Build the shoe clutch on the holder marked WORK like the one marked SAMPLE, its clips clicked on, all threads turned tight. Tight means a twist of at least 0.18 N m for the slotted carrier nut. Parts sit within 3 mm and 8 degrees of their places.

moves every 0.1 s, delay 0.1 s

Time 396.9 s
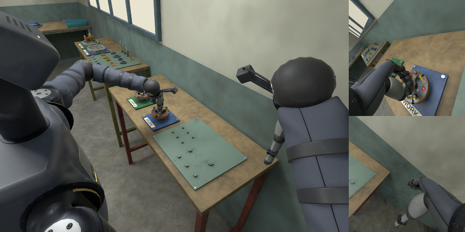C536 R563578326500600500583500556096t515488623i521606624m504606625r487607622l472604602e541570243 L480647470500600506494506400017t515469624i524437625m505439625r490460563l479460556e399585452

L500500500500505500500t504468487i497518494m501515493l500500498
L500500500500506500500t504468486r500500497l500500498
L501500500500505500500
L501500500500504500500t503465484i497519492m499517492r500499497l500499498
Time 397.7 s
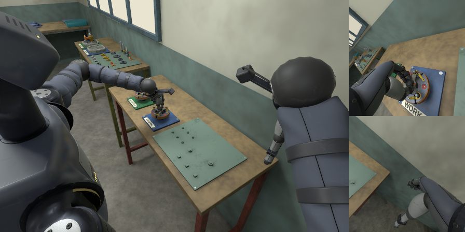C536 R563578327500600500583500556096t515488623i521606624m504606625r487607622l472604602e541570243 L480647470501600506481506402016t517470624i525437625m506440625r490459557l478459552e395585452

L501500500500503500500
L501500500500503500500r500498499
L501500500500504499500
L501500500500504499500
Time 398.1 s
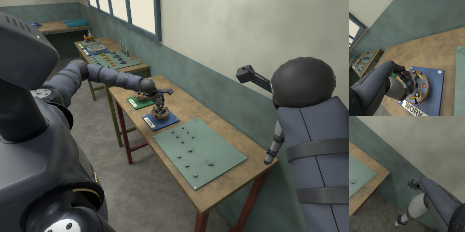C536 R563578326500600500583500556096t515488623i521606624m504606625r487607622l472604602e541570243 L480647470501600506476506403016t517469624i525437625m505440625r490457556l478458551e394585452

L502500500500504500500
L502500500500503500500
L502500500500503500500
L502500500500504500500t500465484
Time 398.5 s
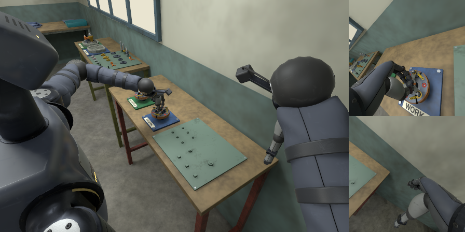C536 R563578327500600500583500556096t515488623i521606624m504606625r487607622l472604602e541570243 L480647470502600506473506404016t518469624i525437625m505440625r490457556l478458550e393584451

L502500500500504500500
L502500500500504499500
L502500499500504499500
L502500499500504500500
